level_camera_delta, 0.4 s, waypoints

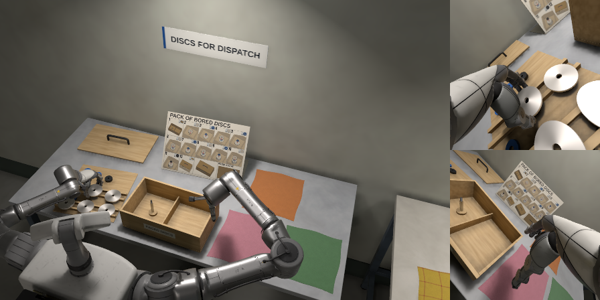R -23 1307 1075, 0 100 0, 3 0 100, 104, tips 9 -10 133, 25 112 135, 6 113 135, -11 113 131. L -594 1501 1327, 1 100 3, -40 3 -92, 67, tips 12 -9 134, 26 -93 135, 7 -93 135, -11 -47 60. Base. Camera 1539, 1 68 73, 100 -2 0

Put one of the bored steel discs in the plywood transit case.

R500500500 L519447491499500500485t501485499i499508500m500508499r500500500 B500500500
